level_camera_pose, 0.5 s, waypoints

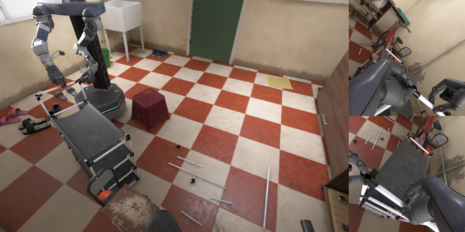R -755 643 1021, -11 99 11, 70 16 -70, 6, tips 12 35 124, 22 56 124, 5 55 125, -10 43 56, -22 42 51. L -669 651 1106, -50 1 -87, -87 -3 50, 2, tips 16 -41 123, 23 -58 125, 6 -57 124, -10 -42 59, -22 -41 54. Base. Camera 1392, 1 67 74, 100 -1 0
R311661505489599511570516430006t500500500i500500500m500500500r500500500l500500500 L333663527450501413413497550002t500500500i500500500m500500500r500500500l500500500 B500500500

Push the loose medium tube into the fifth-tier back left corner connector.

R312660507491599513567516427000t508532485i499487494m500486492l501500501 L331663526449501414414497551000t500498499i500501500m500503500
